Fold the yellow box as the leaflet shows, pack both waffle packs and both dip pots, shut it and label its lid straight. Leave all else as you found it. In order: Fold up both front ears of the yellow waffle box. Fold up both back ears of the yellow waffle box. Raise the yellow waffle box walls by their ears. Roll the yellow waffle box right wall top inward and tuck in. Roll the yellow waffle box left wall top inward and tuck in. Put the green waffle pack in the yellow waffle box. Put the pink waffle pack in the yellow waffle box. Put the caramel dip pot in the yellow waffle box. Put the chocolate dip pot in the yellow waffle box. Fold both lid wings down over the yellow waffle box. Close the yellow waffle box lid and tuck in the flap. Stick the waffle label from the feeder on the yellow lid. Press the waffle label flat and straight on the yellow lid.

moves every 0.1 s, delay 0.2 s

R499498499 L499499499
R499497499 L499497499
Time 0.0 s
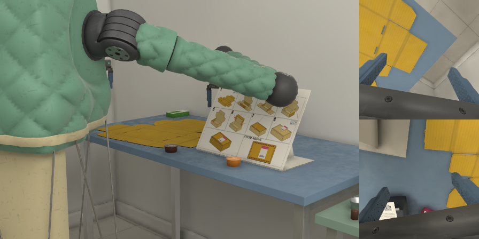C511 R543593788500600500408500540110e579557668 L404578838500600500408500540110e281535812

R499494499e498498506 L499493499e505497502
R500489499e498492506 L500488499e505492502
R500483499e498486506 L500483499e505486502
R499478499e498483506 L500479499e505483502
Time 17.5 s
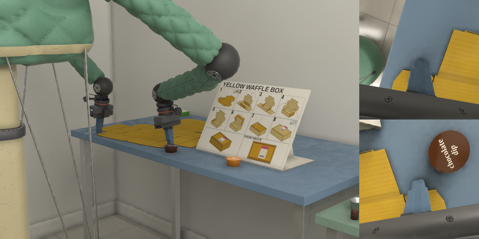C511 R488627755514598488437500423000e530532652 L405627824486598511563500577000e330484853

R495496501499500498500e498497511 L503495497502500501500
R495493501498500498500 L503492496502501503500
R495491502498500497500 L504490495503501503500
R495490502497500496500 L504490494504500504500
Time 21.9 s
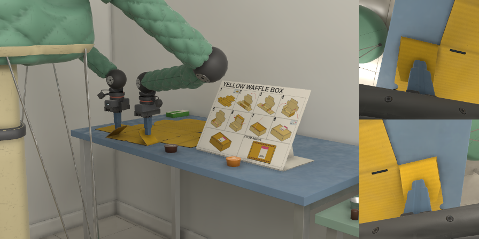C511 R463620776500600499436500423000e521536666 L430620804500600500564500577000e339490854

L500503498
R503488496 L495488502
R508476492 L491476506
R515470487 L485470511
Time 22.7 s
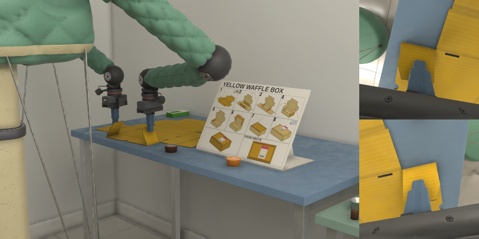C511 R468614772500600500436500423000e524534663 L425613808500600500564500577000e335486854

R545503500499500499500 L492502543501500501500
R545505514498500497500 L505505546502500502500
R542506523498500497500 L515506545502500503500
R542505528498500497500 L520506547503500503500e521510504
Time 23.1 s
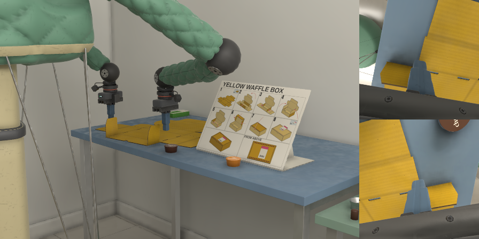C511 R485613770501600499436500423000e531529656 L419613824499600501564500577000e327478854

R542505527497500497500 L520505546503500503500e523508505
R543504527497500496500 L520504546503500503500
R541504527498500496500 L519504544503500503500
R540504527498500496500e488491536 L520504545504500503500
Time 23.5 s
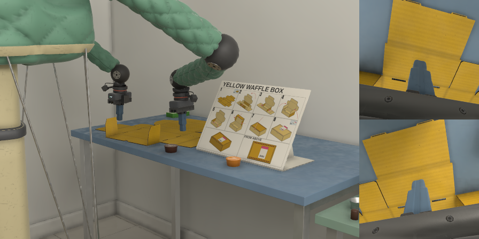C511 R503616782505600494436499423000e530526665 L427616844495600504564500577000e333480855

R540505527498500496500e485491538 L520505543504500503500
R535508525498500496500e481494539 L519508538503500503500
R526512520498500497500 L517511529503500503500
R516511515499500497500 L513511519503500503500
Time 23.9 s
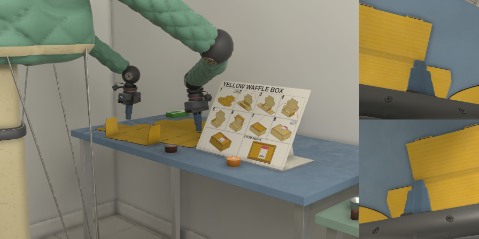C511 R520619793510599491436499423000e526522677 L436619863490599508564500577000e341483856

R509509509499500497500 L508508510
R503504503 L504504503501500501500
hold
hold
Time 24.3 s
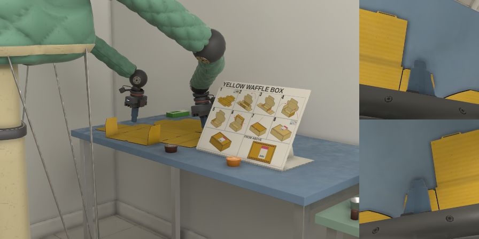C511 R526624800513598488436500423000e521522687 L441624871487599510563500577000e349488856

hold
hold
hold
R499499500 L500498499
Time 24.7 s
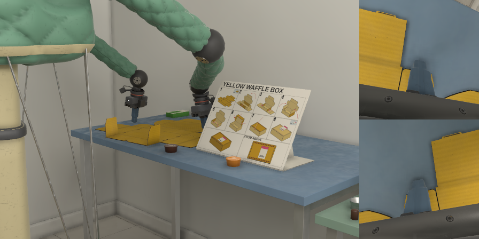C511 R526624799514598489436500423000e520522687 L441624870487599511563500577000e350489856

L500497498
R500499499
hold
hold
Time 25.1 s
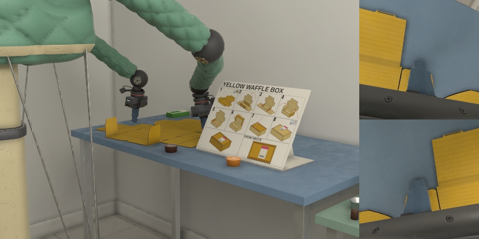C511 R526624800514598489436500423000e520522688 L441624870487599511563500577000e350489856

hold
R499504499500499500500 L501505499501500500500
R499509501 L503510499
R496508503 L506509496
R493501506 L508502494
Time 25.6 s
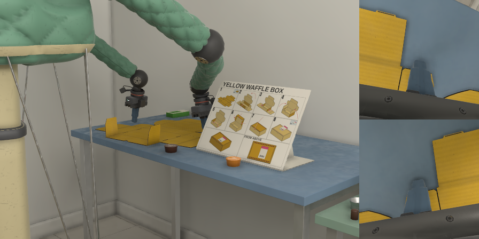C511 R526625800514598489436500423000e519522688 L441625870487598511563500577000e350489856

L506498494
R495499502
R495497502500500500500 L503496495501500500500
R494495502499500499500 L503494495502500501500
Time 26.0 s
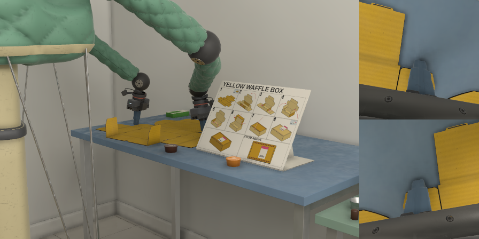C511 R525627801514598488437500423000e517523690 L443627870486598512563500577000e353492856

R494492503499500498500 L504492495502501502500
R494490503498500497500 L505491495503501503500
R494489503497499496500 L505490494503500504500
R493489503496499495500 L506489493504500505500
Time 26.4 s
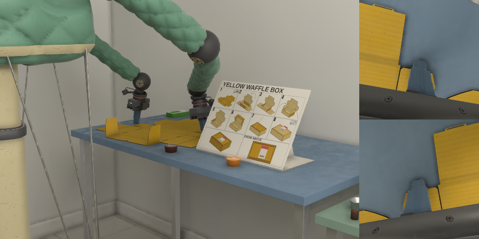C511 R525627801517597485436500423000e516522692 L443626870483597515564499577000e354492856

R493489503496500495500 L506489493504500505500
R493489504497500496500 L506490493504500505500
R492489504497500496500 L506491493503500504500
R492490504496499496500 L506491493503500504500
